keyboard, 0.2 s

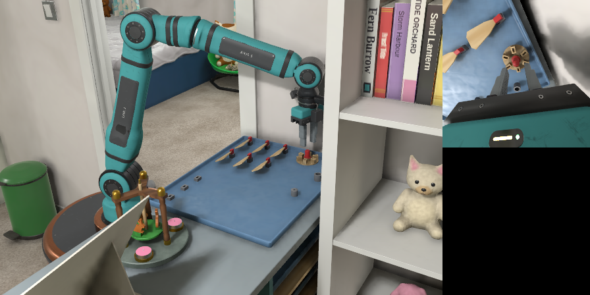R 244 638 1405, 0 100 -1, 80 0 60, 34. Camera 1494, -2 42 91, 100 6 0

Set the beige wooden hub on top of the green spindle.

> a1 f5 s1 x4
